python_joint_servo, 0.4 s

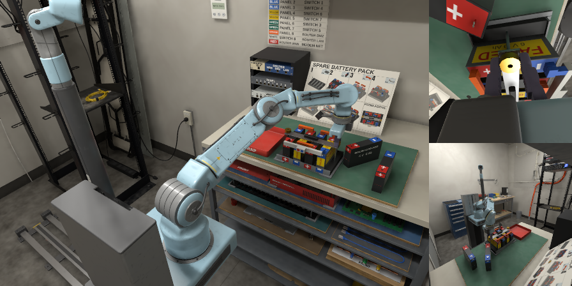R joints 6 68 -49 42 15 99 19, 717 -248 134, 0 -1 -100, -100 -6 0, 25. Torso joints 581. Base. Camera -374 -525 836, 64 54 -54, 60 -80 -9
arm.servo_j([0.112, 1.190, -0.863, 0.729, 0.256, 1.726, 0.333])
arm.gripper.move(0.025)
torso.move(0.581)
base.move(0.000, 0.000, 0.000)

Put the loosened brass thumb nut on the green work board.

arm.servo_j([0.117, 1.128, -0.709, 0.796, 0.141, 1.652, -0.459])
arm.gripper.move(0.000)
